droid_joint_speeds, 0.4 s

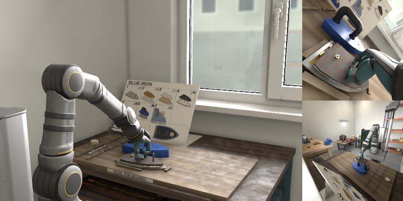R joints 3 2 -2 125 -19 17 25, 478 -43 38, 1 -2 -100, 97 -23 1, 9, tips 15 24 91, 14 55 92, 6 36 62. Torso joints 422. Base. Camera -578 -574 498, 89 42 -19, 42 -91 -1

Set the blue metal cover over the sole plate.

[0.00, -0.15, 0.00, -0.15, 0.21, 0.29, -0.23, 0.89, 0.000, 0.000, 0.000, 0.000, 0.000, 0.000, 0.000, 0.000, 0.000, 0.000, 0.000, 0.000, 0.000]
